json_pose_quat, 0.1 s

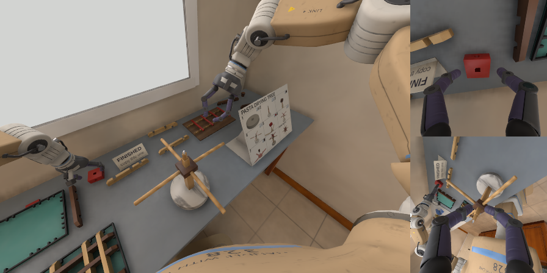R 466 -158 316, -13 50 -85, -58 -74 -35, 22, tips 0 -19 146, 0 19 146. L 548 378 55, 25 5 -97, -20 98 0, 70, tips 0 44 146, 0 -43 147. Base. Camera 99 -23 612, 67 -21 -72, -29 -96 0
{"right": {"position": [0.466, -0.158, 0.316], "rotation": [0.230, -0.922, 0.277, 0.141], "gripper": 0.022, "thumb": [0.000, -0.019, 0.146], "index": [0.000, 0.019, 0.146]}, "left": {"position": [0.548, 0.378, 0.055], "rotation": [0.126, -0.101, 0.987, 0.013], "gripper": 0.070, "thumb": [0.000, 0.044, 0.146], "index": [0.000, -0.043, 0.147]}, "base": [0.000, 0.000, 0.000]}

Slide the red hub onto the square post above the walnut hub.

{"left": {"position": [0.550, 0.378, 0.055], "rotation": [0.130, -0.103, 0.986, 0.013]}}
